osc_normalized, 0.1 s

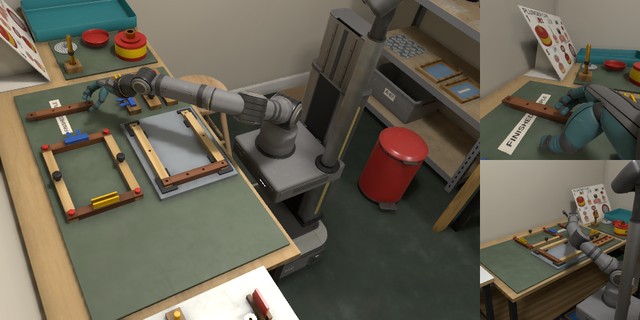R 640 -236 74, 71 -2 -70, -4 -100 0, 44, tips 12 11 104, 20 68 105, 5 68 105. Base. Camera 883 878 985, -43 -56 -71, -86 50 13

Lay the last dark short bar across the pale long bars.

[0.054, -0.065, -0.032, 0.000, 0.002, -0.004, -0.12, 0.000, 0.000, 0.000, 0.000, 0.000, 0.000, 0.000, 0.000, 0.000, 0.000, 0.000, 0.000]
